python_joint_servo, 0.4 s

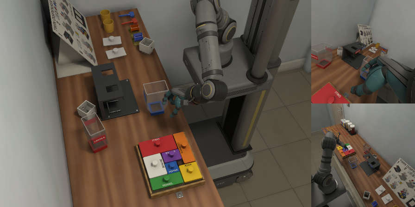R joints -29 33 43 95 121 -95 -2, 374 285 1038, 47 4 -88, 13 -99 2, 33, tips 13 8 105, 13 70 106, 5 36 62. Torso joints 587. Base. Camera 629 989 1962, -18 -61 -77, -96 29 -1
arm.servo_j([-0.501, 0.572, 0.746, 1.660, 2.120, -1.652, -0.034])
arm.gripper.move(0.033)
arm.move_thumb(0.013, 0.008, 0.105)
arm.move_index(0.013, 0.070, 0.106)
arm.move_middle(0.005, 0.036, 0.062)
torso.move(0.587)
base.move(0.000, 0.000, 0.000)

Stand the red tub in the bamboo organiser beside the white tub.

arm.servo_j([-0.501, 0.567, 0.748, 1.661, 2.124, -1.658, -0.037])
arm.move_index(0.013, 0.071, 0.106)
